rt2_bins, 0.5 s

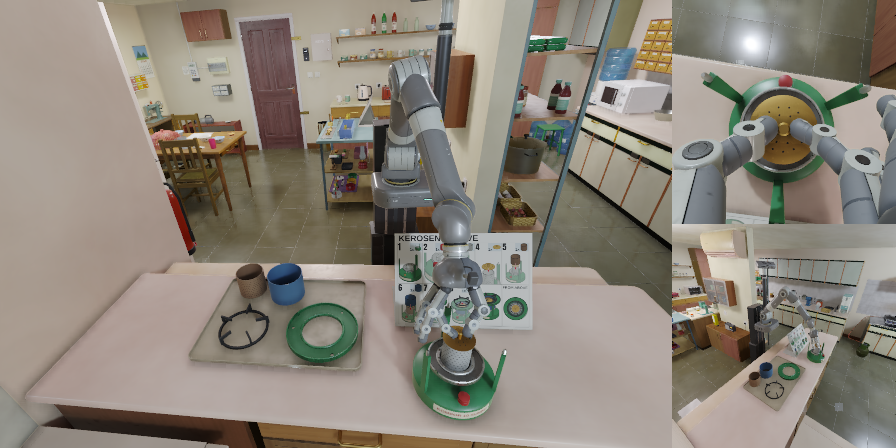R 726 52 1125, 50 1 -86, 2 -100 0, 11, tips 0 -18 176, 30 96 176, 0 16 178, -30 94 176. Base. Camera 1284 -190 1761, -86 -6 -51, -3 100 -7

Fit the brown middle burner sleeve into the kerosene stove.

0 128 128 137 128 128 128 216 128 124 128 128 143 119 128 133 128 128 145 119 128 128 128
